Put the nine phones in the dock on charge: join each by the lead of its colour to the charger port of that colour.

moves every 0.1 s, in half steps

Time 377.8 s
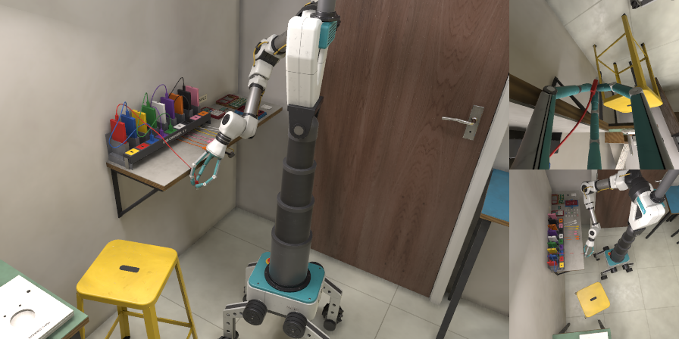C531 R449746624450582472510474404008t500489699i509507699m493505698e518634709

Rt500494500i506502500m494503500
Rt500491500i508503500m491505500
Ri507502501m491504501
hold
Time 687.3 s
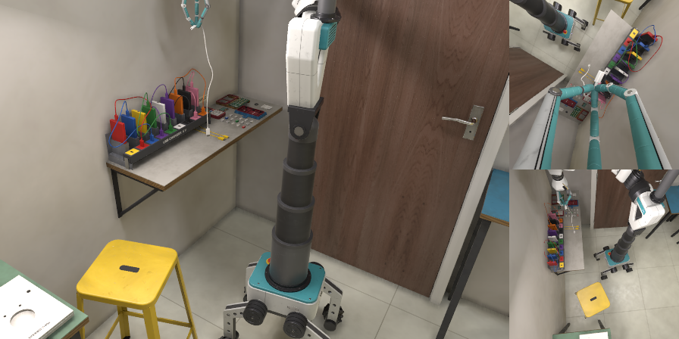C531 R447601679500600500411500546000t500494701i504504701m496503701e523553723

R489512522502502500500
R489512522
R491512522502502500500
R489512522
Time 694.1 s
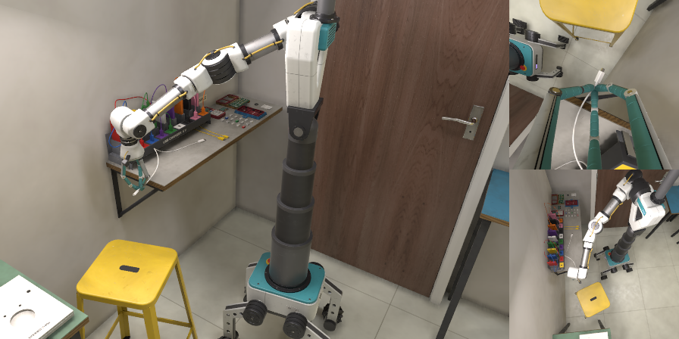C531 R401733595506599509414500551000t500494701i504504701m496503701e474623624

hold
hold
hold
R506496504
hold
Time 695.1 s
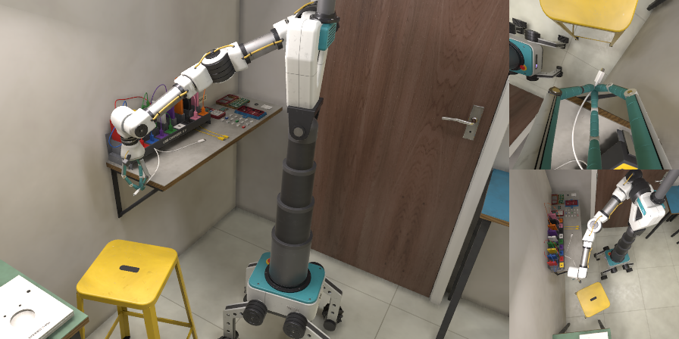C531 R401733595506599509414500551000t500494701i504504701m496503701e473623626

Rt500495499i505501499m494502499
Rt500491499i509503499m491504499
Rt500492499i509504499m490505499
Ri506503500m494503500
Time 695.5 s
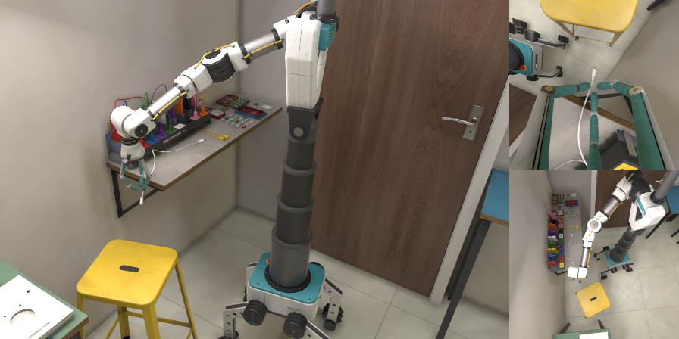C531 R401733595506599509414500551017t500484699i513507699m487507699e473623626

Rt500499500i502501500m498501500
hold
Rt500501500
hold
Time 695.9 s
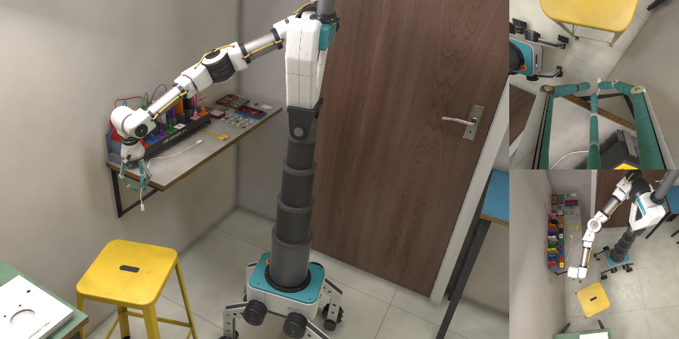C531 R401733595506599509414500551019t500484699i514508699m486508699e473623626

hold
hold
hold
hold
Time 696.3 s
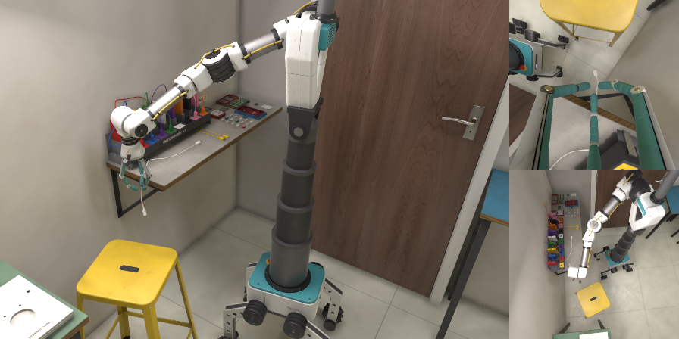C531 R401733595506599509414500551019t500484699i514508699m486508699e473623626

hold
hold
hold
hold
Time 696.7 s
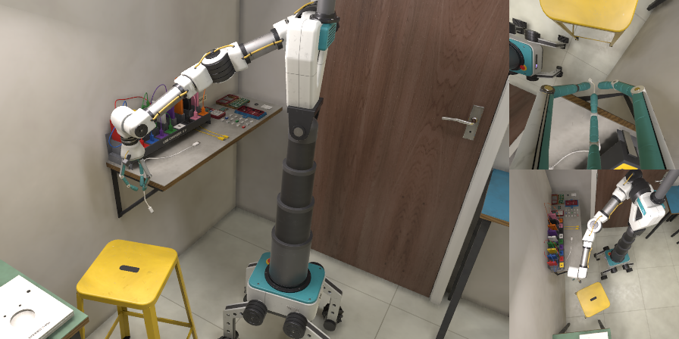C531 R401733595506599509414500551019t500484699i514508699m486508699e473623626

hold
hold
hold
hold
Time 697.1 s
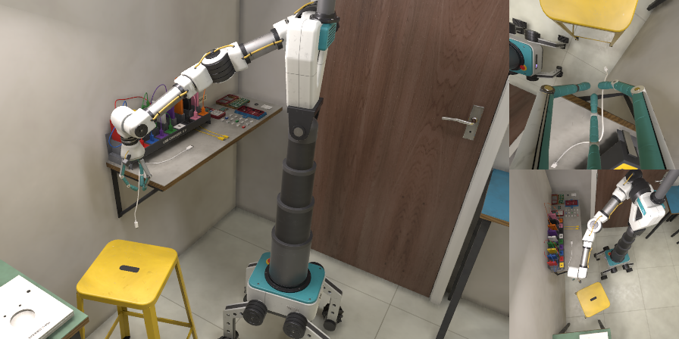C531 R401733595506599509414500551019t500484699i514508699m486508699e473623626

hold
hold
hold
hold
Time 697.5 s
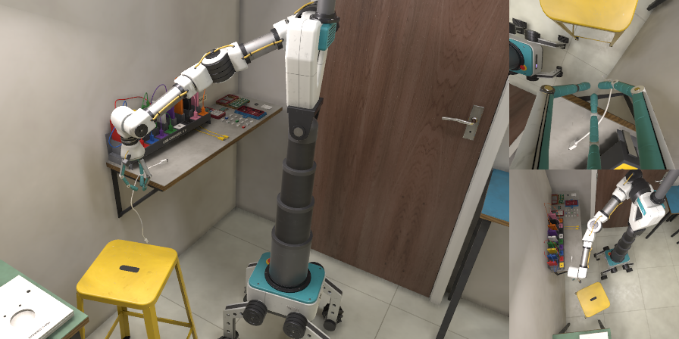C531 R401733595506599509414500551019t500484699i514508699m486508699e473623626

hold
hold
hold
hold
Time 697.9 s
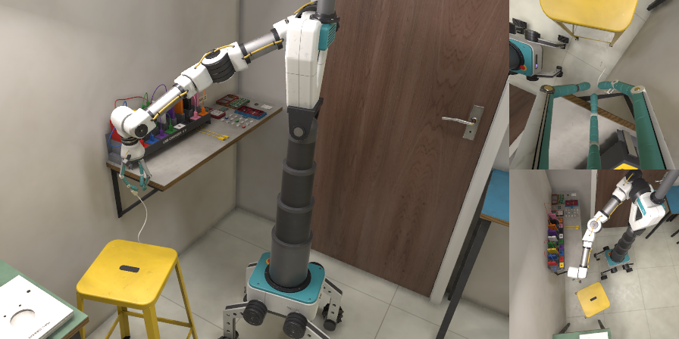C531 R401733595506599509414500551019t500484699i514508699m486508699e473623626

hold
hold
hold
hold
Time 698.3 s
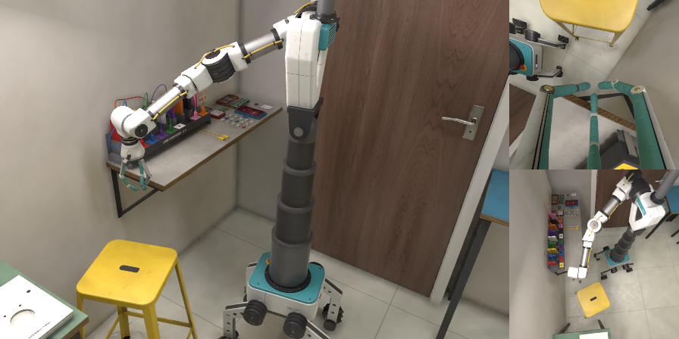C531 R401733595506599509414500551019t500484699i514508699m486508699e473623626

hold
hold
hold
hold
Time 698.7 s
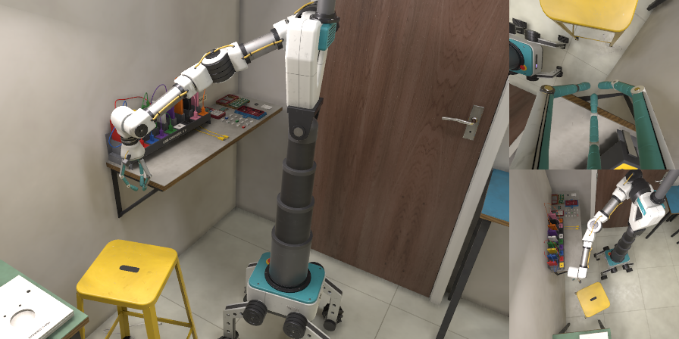C531 R401733595506599509414500551019t500484699i514508699m486508699e473623626

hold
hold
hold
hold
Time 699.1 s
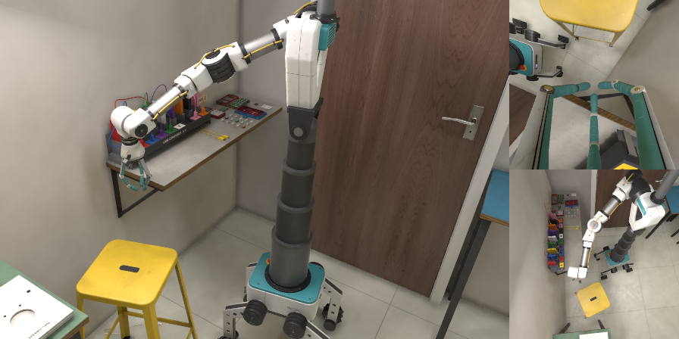C531 R401733595506599509414500551019t500484699i514508699m486508699e473623626

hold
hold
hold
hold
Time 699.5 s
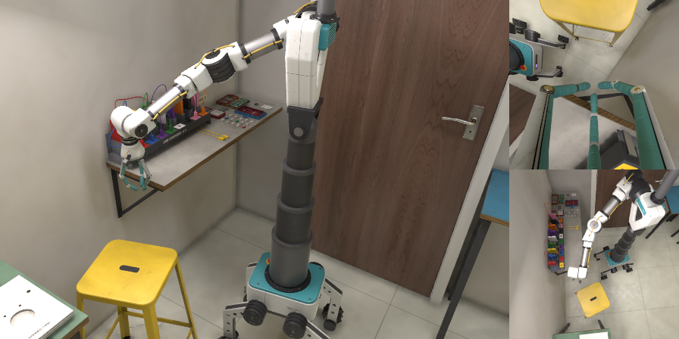C531 R401733595506599509414500551019t500484699i514508699m486508699e473623626

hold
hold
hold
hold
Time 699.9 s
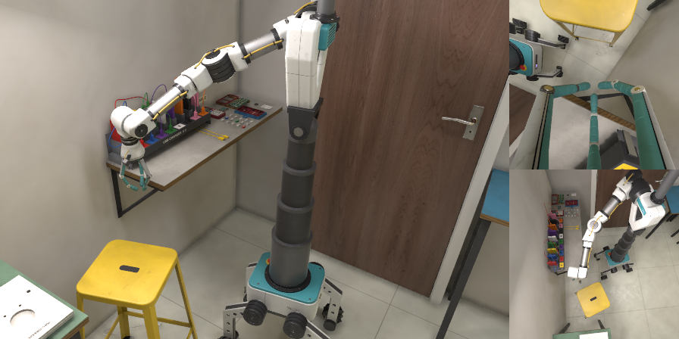C531 R401733595506599509414500551019t500484699i514508699m486508699e473623626

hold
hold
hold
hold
